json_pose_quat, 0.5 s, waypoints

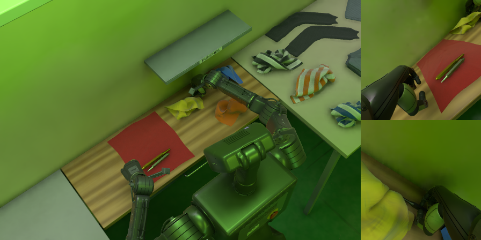R 642 -325 800, -1 0 -100, 99 -11 -1, 2, tips 18 34 106, 19 57 108, 6 45 63, -10 42 56, -22 42 51. L 438 159 874, 18 -4 -98, -97 17 -18, 10, tips 18 -29 107, 18 -65 107, 6 -43 74, -10 -40 66, -21 -39 60. Base. Camera -325 439 2433, 46 -31 -83, -62 -78 -5
{"right": {"position": [0.642, -0.325, 0.800], "rotation": [0.001, -0.744, -0.668, 0.002], "gripper": 0.002, "thumb": [0.018, 0.034, 0.106], "index": [0.019, 0.057, 0.108], "middle": [0.006, 0.045, 0.063], "ring": [-0.010, 0.042, 0.056], "little": [-0.022, 0.042, 0.051]}, "left": {"position": [0.438, 0.159, 0.874], "rotation": [0.055, -0.640, 0.763, -0.071], "gripper": 0.010, "thumb": [0.018, -0.029, 0.107], "index": [0.018, -0.065, 0.107], "middle": [0.006, -0.043, 0.074], "ring": [-0.010, -0.040, 0.066], "little": [-0.021, -0.039, 0.060]}, "base": [0.000, 0.000, 0.000]}

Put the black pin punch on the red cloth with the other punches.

{"right": {"position": [0.639, -0.328, 0.808], "rotation": [0.003, -0.803, -0.596, 0.003], "gripper": 0.000, "thumb": [0.018, 0.039, 0.104], "index": [0.020, 0.049, 0.103], "middle": [0.006, 0.045, 0.062], "ring": [-0.010, 0.043, 0.056], "little": [-0.021, 0.042, 0.051]}, "left": {"thumb": [0.018, -0.028, 0.106], "little": [-0.021, -0.038, 0.059]}, "base": [-0.001, -0.001, 0.001]}
